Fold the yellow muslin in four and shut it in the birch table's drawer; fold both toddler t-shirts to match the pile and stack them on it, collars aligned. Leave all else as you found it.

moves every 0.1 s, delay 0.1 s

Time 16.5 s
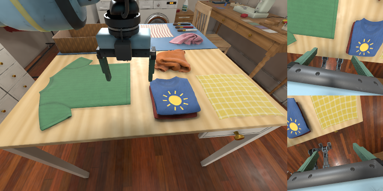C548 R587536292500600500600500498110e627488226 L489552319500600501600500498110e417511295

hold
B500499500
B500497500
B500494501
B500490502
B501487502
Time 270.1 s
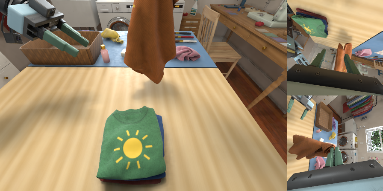C548 R511465348449554567484417554003e582492282 L456534332576564491505508600059e376527276

R500500500491510511500
R500500500492510510500
R501500500492510510500
R501500500491510511500
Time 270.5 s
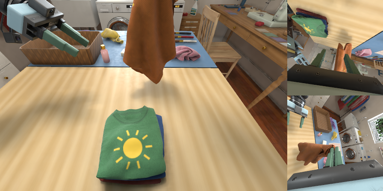C548 R511465348450554568506424565003e581491282 L456534332576564491505508600059e376527276

R501500500491510512500
R501500500491510511500
R501500500491511511500
R500499499491511512500
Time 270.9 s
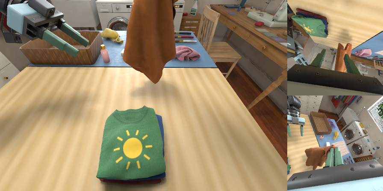C548 R511465348451555568529437572003e581491282 L456534332576564491505508600059e376527276

R501499499491511512500
R501500500491511512500
R501500500491511512500e501497498
R501500500491511512500
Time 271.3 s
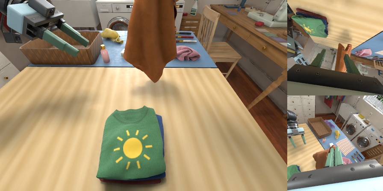C548 R511465348452556568551454573003e581491282 L456534332576564491505508600059e376527276

R501499500491511512500
R501500500491511512500
R501500500491512512500
R501500500491512512500
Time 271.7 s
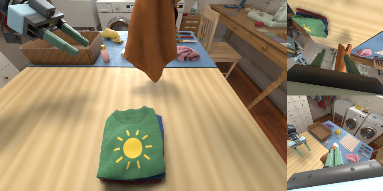C548 R512465348454556568567472569003e580490281 L456535332576564491505508600059e376527276

R500500499491512513500
R500500499491511513500
R501500500491511513500
R501500500491512512500
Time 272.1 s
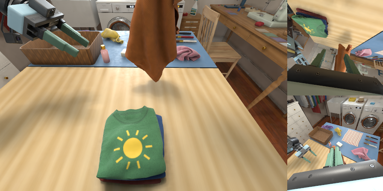C548 R512465348455557568581495558003e580490282 L456535332576564491505508600059e376527276

R501500500491512512500
R500500500491512513500
R501500500491512513500
R501500500492512512500e500497498
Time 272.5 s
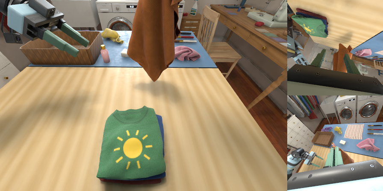C548 R512465348456558569589518542003e579490282 L456535332576564491505508600059e376527276

R501499500492512512500
R501499499492512513500
R500500500492512513500
R501501500492512512500
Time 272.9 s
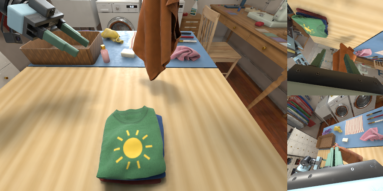C548 R513465348458559569589542519003e579489281 L456534332576564491505508600059e376527276

R501500500492511512500
R501500500492511512500
R501500500492512512500
R501500500492512512500
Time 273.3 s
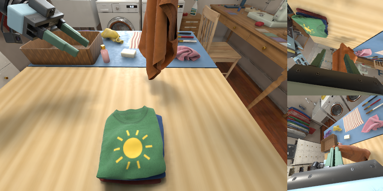C548 R513465348459560569581558498003e578489281 L456534332576564491505508600059e376527276

R500499500492512512500
R500500500493511512500
R501500500493511511500e501498498
R502500500493511511500
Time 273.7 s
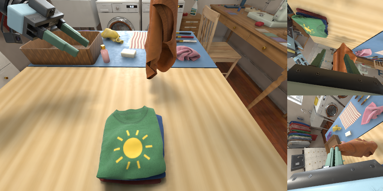C548 R513465348460560569568570478003e578489281 L456535332576564491505508600059e376527276

R501499499493511511500
R500500500493511511500
R500500500494511511500
R501500500494510511500
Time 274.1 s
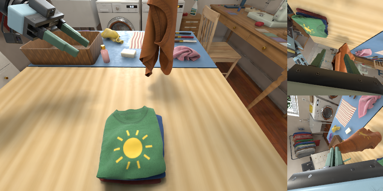C548 R514465348462561569551577460003e577489281 L456535332576564491505508600059e376527276

R501500500494510511500
R501500500494510510500
R500500500494510509500
R500499500496506506500
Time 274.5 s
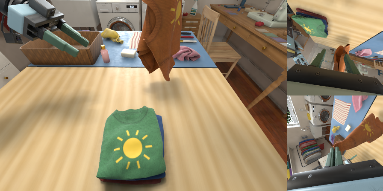C548 R514465348463562569532579447003e577489281 L456535332576564491505508600059e376527276

hold
hold
hold
hold
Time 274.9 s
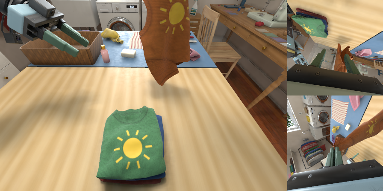C548 R514465348463562569529579446003e576488281 L456535332576564491505508600059e376527276

hold
hold
hold
hold
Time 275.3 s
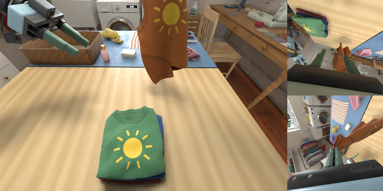C548 R514465348463562569529579446003e576488281 L456535332576564491505508600059e376527276

hold
hold
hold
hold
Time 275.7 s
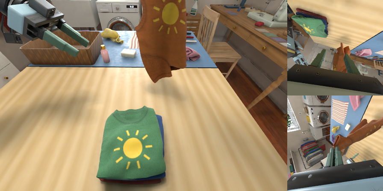C548 R514465348463562569529579446003e576488281 L456535332576564491505508600059e376527276

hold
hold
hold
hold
